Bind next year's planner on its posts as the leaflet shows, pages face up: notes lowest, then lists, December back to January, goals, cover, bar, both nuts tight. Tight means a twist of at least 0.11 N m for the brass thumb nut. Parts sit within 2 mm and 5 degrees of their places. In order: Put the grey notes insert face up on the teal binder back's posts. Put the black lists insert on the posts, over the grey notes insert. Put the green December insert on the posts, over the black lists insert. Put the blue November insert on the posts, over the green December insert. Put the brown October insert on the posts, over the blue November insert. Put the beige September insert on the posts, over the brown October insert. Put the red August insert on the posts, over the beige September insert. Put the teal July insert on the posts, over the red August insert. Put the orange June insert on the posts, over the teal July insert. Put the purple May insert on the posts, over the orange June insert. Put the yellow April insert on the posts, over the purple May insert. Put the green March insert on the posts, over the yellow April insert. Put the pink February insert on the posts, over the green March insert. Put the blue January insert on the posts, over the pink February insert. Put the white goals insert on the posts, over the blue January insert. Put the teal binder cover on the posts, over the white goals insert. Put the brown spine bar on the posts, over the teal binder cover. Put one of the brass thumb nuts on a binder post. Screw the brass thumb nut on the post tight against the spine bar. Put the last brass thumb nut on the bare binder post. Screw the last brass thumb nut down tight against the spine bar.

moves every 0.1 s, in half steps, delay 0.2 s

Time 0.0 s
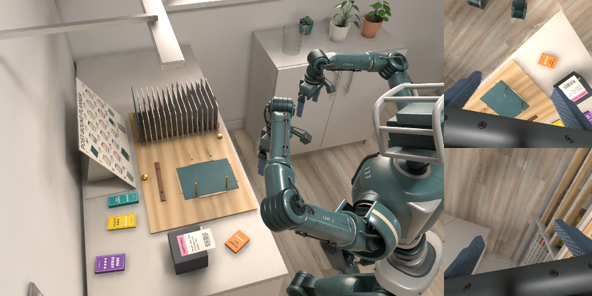C546 R594745540500600500436500423110e668702551 L550725451500600500436500423110e544683376

hold
R500496500 L500496500
R500488500e500488500 L500488500e500488500
R500478500e500476500 L500478500e500476500
R500468500e500466500 L500468500e500466500
R500458500e500460500 L500458500e500460500
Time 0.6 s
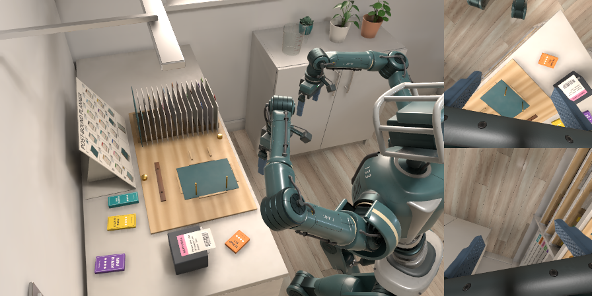C546 R594742540500600500436500423110e668700551 L550722451500600500436500423110e544680376

R500448500e498454499 L500448500e502454501
R500448500e498454499 L500450500e502454501
R500452500e498456499 L500452500e500456500
R500456500e500456500 L500456500e500458500
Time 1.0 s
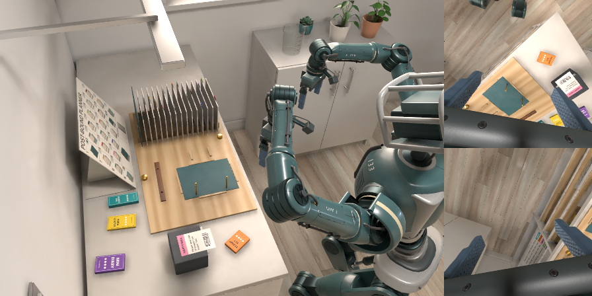C546 R594732540500600500437500423110e668691550 L550712451500600500436500423110e544671377

R500460500e500458500 L500460500e500458500
R500460500e500458500 L500460500e500458500
R500458500e500458500 L500458500e500458500
R500458500e500458500 L500458500e500458500
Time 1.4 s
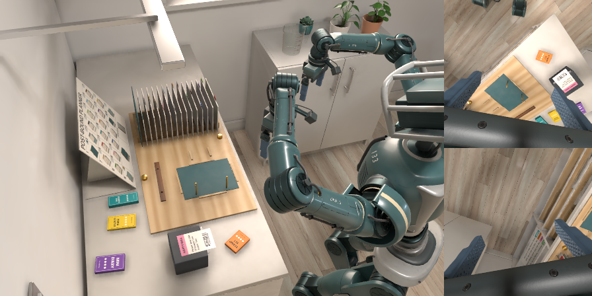C546 R594723540500600500437500423110e668682550 L550703451500600500436500423110e544662377

R500458500e500458500 L500458500e500458500
R500458500e500458500 L500458500e500458500
R500460500e500460500 L500460500e500460500
R500460500e500460500 L500460500e500460500
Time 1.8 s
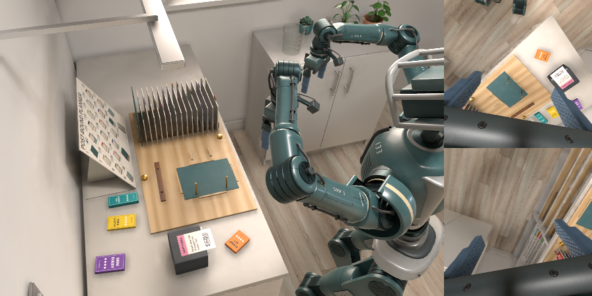C546 R594714540500600500437500423110e668673550 L550694451500600500436500423110e544653377

R500460500e500460500 L500460500e500460500
R500462500e500460500 L500460500e500460500
R500462500e500460500 L500462500e500460500
R500460500e500460500 L500460500e500460500
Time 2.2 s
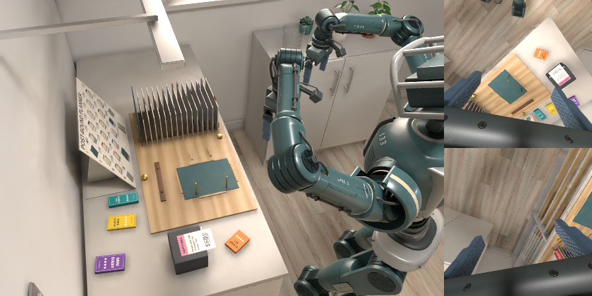C546 R594706540500600500437500423110e668664550 L550685451500600500436500423110e544645377

R500460500e500460500 L500462500e498460499
R500462500e502460501 L500464500e498460499
R500470500e502462501 L500470500e497460498
R500480500e502472501 L500478500e498472499
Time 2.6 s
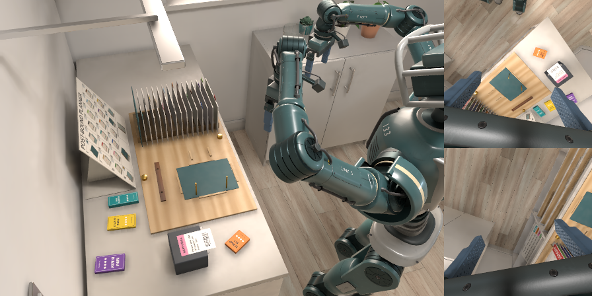C546 R594697540500600500437500423110e668656550 L550677451500600500436500423110e544636377

hold
hold
hold
hold
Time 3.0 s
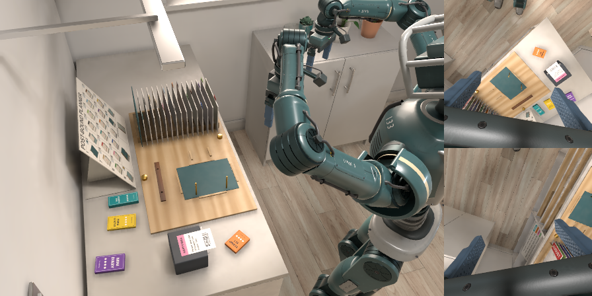C546 R594695540500600500436500423110e668652551 L550675451500600500436500423110e544633376

hold
R500498500
B500499501
B501498503
B501496505
B502494507
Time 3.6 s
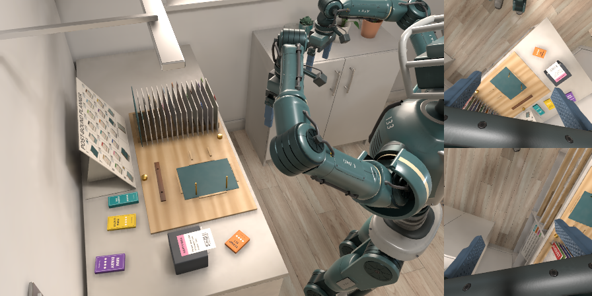C546 R594695540500600500437500423110e668652551 L550675451500600500436500423110e544633376

B502491509
B503489512
B503488514
B504486516
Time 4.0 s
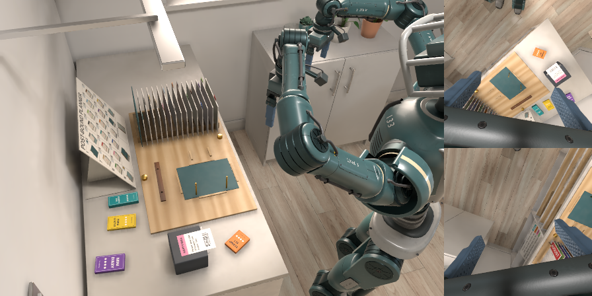C546 R592695542500600500439500421110e666652555 L551675452500600500439500421110e547633377

B504484518
B505482520
B506481522
B506479524
